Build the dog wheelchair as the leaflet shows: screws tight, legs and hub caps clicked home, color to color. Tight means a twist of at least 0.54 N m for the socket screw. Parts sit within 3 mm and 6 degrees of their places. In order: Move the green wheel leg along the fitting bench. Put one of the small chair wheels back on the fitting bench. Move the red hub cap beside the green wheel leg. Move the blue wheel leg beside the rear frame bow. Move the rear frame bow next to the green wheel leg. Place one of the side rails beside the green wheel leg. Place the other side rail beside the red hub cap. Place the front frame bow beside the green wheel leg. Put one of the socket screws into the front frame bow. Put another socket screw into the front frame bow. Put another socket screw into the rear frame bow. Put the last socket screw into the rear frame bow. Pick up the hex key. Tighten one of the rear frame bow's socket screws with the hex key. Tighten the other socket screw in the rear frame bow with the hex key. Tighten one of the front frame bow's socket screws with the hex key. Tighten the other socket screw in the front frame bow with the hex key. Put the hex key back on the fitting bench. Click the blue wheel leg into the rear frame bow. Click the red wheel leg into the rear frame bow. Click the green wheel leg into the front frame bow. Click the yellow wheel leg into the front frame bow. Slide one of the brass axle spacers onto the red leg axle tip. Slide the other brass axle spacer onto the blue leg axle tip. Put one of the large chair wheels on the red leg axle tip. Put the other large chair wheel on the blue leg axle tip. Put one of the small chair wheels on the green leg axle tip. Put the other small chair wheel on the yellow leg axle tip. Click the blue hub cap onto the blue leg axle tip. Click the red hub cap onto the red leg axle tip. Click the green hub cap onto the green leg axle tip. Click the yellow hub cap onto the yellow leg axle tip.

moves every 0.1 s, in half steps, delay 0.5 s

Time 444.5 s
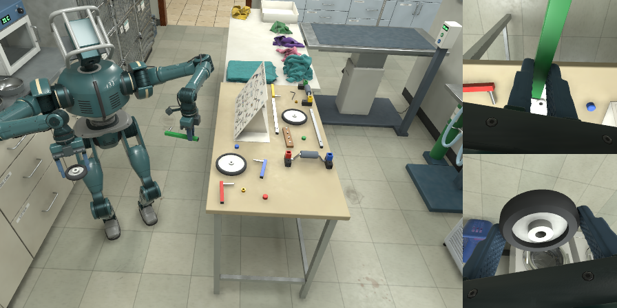C541 R361723470516594470589499545078e279684478 L465724532502600501522499598015e474670606

B523487515
B527484519
B532481523
B537479526
B542477530
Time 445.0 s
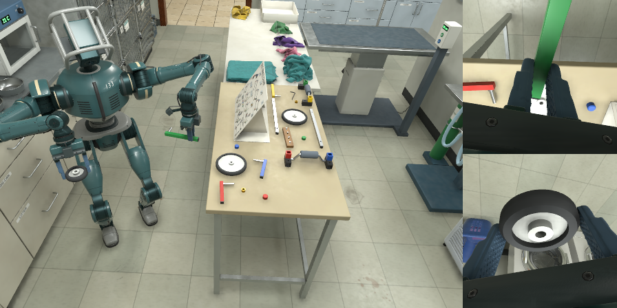C541 R363723464517594470588499547078e281684472 L467724529502600500520499598015e474670604

B547474532
B550472535
B553471537
B557469539
B559468541
